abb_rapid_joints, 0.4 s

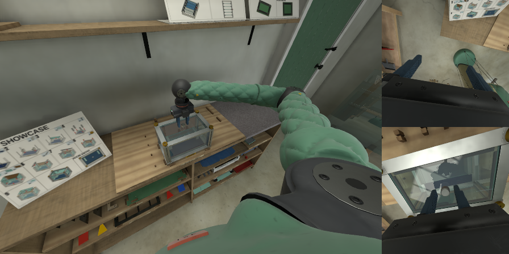R joints 71 57 -73 125 -99 95 65, 624 -237 1058, 0 1 -100, 1 -100 -1, 40. L joints 24 112 -2 113 118 -102 21, 496 602 1434, 0 0 -100, 0 -100 0, 110. Torso joints 772. Base. Head -27 43. Camera 133 -35 1535, 64 -33 -69, -45 -89 0
T_ROB_R: MoveAbsJ [70.6,57.2,-73.4,124.9,-98.7,95.4,65.3], vmax, fine, tool0;
T_ROB_R: g_MoveTo 40.4;
T_ROB_L: MoveAbsJ [23.5,112.3,-1.6,112.9,118.5,-101.9,21.0], vmax, fine, tool0;
T_ROB_L: g_MoveTo 110.0;
Set_torso [771.6];
Set_base [0.0,0.0,0.0];
Set_head [-26.9,43.3];

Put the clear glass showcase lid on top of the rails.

T_ROB_R: MoveAbsJ [74.2,58.2,-69.9,128.6,-92.6,99.8,68.2], vmax, fine, tool0;
T_ROB_R: g_MoveTo 70.4;
T_ROB_L: MoveAbsJ [23.6,112.3,-1.6,113.0,118.5,-101.9,21.0], vmax, fine, tool0;
Set_head [-26.8,43.3];
